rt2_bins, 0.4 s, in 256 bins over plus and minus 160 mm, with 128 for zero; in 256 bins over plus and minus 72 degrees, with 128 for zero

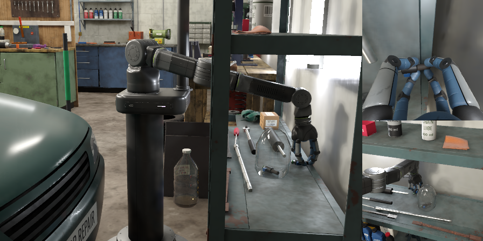R 222 682 618, 2 16 -99, 70 70 13, 22, tips 0 -23 145, 17 -1 146, 0 15 146, -20 1 146. Camera 1774 351 1110, -97 -10 -22, -11 99 1

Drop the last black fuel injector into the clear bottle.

0 129 119 154 140 127 126 241 128 126 129 131 129 130 129 131 130 125 127 129
